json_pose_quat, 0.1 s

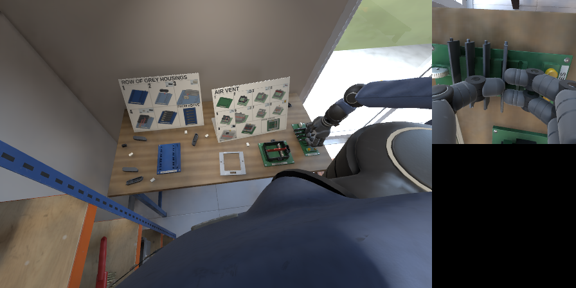R 369 -763 882, 13 -4 -99, -93 35 -14, 0, tips 0 -10 158, 15 9 160, -15 9 160. Camera 113 -44 1720, 47 -24 -85, -47 -88 -1
{"arm": {"position": [0.369, -0.763, 0.882], "rotation": [0.041, -0.567, 0.821, -0.054], "gripper": 0.000, "thumb": [0.000, -0.010, 0.158], "index": [0.015, 0.009, 0.160], "middle": [-0.015, 0.009, 0.160]}}

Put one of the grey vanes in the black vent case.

{"arm": {"position": [0.368, -0.762, 0.892], "thumb": [0.000, -0.007, 0.156], "index": [0.015, 0.006, 0.158], "middle": [-0.015, 0.006, 0.158]}}
